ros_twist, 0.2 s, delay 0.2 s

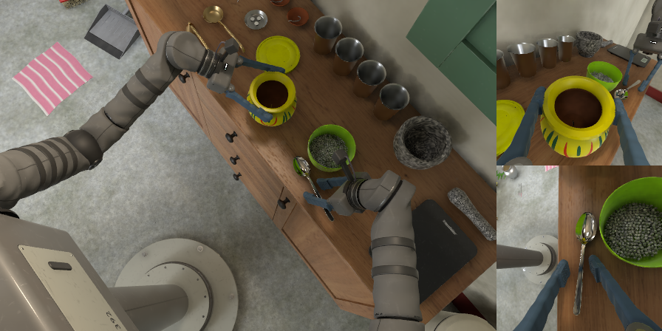R 574 -92 822, -15 45 -88, 99 6 -14, 36. L 642 157 896, 51 -75 -42, -83 -56 0, 115. Camera 311 -148 1772, 18 22 -96, 76 -65 -1

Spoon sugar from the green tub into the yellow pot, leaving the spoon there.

right_twist: {linear: {x: -0.001, y: 0.001, z: -0.002}, angular: {x: 0.00, y: 0.00, z: 0.00}}
right_gripper: {position: 0.039}
left_twist: {linear: {x: 0.000, y: 0.000, z: 0.000}, angular: {x: 0.00, y: 0.00, z: 0.00}}
left_gripper: {position: 0.107}
